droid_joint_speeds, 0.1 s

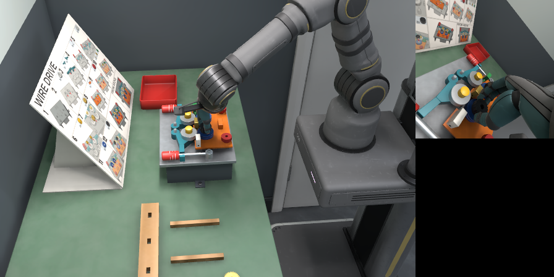R joints -10 18 13 100 -39 81 124, 449 45 939, -1 0 -100, 4 -100 0, 20, tips 9 24 104, 21 55 105, 5 57 105. Torso joints 483. Base. Camera 507 832 1583, -6 -75 -66, -100 8 0

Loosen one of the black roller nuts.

[0.14, -0.67, 0.14, 0.89, -0.46, -1.11, -1.14, 0.94, -0.003, -0.029, 0.019, 0.002, 0.019, 0.010, 0.002, 0.010, 0.010, 0.000, 0.000, 0.000, 0.00]
